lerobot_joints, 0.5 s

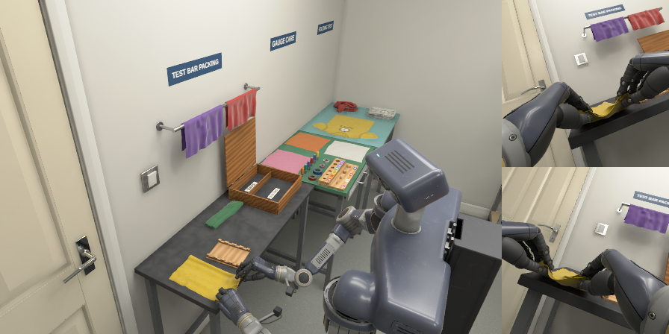R joints 45 50 -127 87 105 56 -34, 531 -25 837, 72 47 -51, 58 1 82, 0, tips 16 39 126, 23 53 126, 5 53 126, -13 47 121, -27 49 109. L joints -79 -16 52 88 29 17 -1, 530 68 835, 75 -44 -51, -57 -1 -82, 0, tips 14 -39 126, 21 -52 126, 4 -51 126, -12 -47 121, -28 -49 110. Torso joints 547. Base. Camera 6 772 1831, 45 -75 -48, -85 -52 1
{"right_j1.pos": 45.1, "right_j2.pos": 50.1, "right_j3.pos": -127.3, "right_j4.pos": 87.0, "right_j5.pos": 104.6, "right_j6.pos": 56.1, "right_j7.pos": -33.8, "right_grip.pos": 0, "right_thumb_x.pos": 16.1, "right_thumb_y.pos": 39.2, "right_thumb_z.pos": 125.8, "right_index_x.pos": 22.6, "right_index_y.pos": 52.5, "right_index_z.pos": 126.3, "right_middle_x.pos": 4.7, "right_middle_y.pos": 53.2, "right_middle_z.pos": 126.3, "right_ring_x.pos": -12.8, "right_ring_y.pos": 47.2, "right_ring_z.pos": 121.1, "right_little_x.pos": -27.5, "right_little_y.pos": 49.2, "right_little_z.pos": 109.0, "left_j1.pos": -78.6, "left_j2.pos": -15.7, "left_j3.pos": 52.5, "left_j4.pos": 88.3, "left_j5.pos": 28.7, "left_j6.pos": 17.3, "left_j7.pos": -0.9, "left_grip.pos": 0, "left_thumb_x.pos": 14.4, "left_thumb_y.pos": -39.0, "left_thumb_z.pos": 125.7, "left_index_x.pos": 20.8, "left_index_y.pos": -51.9, "left_index_z.pos": 126.1, "left_middle_x.pos": 4.1, "left_middle_y.pos": -50.8, "left_middle_z.pos": 125.9, "left_ring_x.pos": -12.1, "left_ring_y.pos": -47.0, "left_ring_z.pos": 121.1, "left_little_x.pos": -27.7, "left_little_y.pos": -48.9, "left_little_z.pos": 109.6, "t1.pos": 547.2, "forward.pos": 0.0, "left.pos": 0.0, "turn_left.pos": 0.0}

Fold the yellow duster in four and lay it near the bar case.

{"right_j1.pos": 47.7, "right_j2.pos": 56.5, "right_j3.pos": -122.7, "right_j4.pos": 100.4, "right_j5.pos": 125.4, "right_j6.pos": 49.7, "right_j7.pos": -48.1, "right_grip.pos": 0, "right_thumb_x.pos": 17.6, "right_thumb_y.pos": 64.5, "right_thumb_z.pos": 115.9, "right_index_x.pos": 19.9, "right_index_y.pos": 37.5, "right_index_z.pos": 121.1, "right_middle_x.pos": 4.9, "right_middle_y.pos": 45.9, "right_middle_z.pos": 122.8, "right_ring_x.pos": -12.8, "right_ring_y.pos": 47.2, "right_ring_z.pos": 121.1, "right_little_x.pos": -27.0, "right_little_y.pos": 49.4, "right_little_z.pos": 108.7, "left_j1.pos": -53.0, "left_j2.pos": -10.1, "left_j3.pos": 37.3, "left_j4.pos": 102.5, "left_j5.pos": 29.4, "left_j6.pos": -8.2, "left_j7.pos": -5.1, "left_grip.pos": 0, "left_thumb_x.pos": 17.6, "left_thumb_y.pos": -64.5, "left_thumb_z.pos": 115.6, "left_index_x.pos": 19.7, "left_index_y.pos": -38.4, "left_index_z.pos": 120.9, "left_middle_x.pos": 4.6, "left_middle_y.pos": -44.1, "left_middle_z.pos": 122.2, "left_ring_x.pos": -12.1, "left_ring_y.pos": -46.9, "left_ring_z.pos": 121.1, "left_little_x.pos": -27.7, "left_little_y.pos": -48.8, "left_little_z.pos": 109.6, "t1.pos": 547.3, "forward.pos": 0.0, "left.pos": 0.0, "turn_left.pos": 0.0}
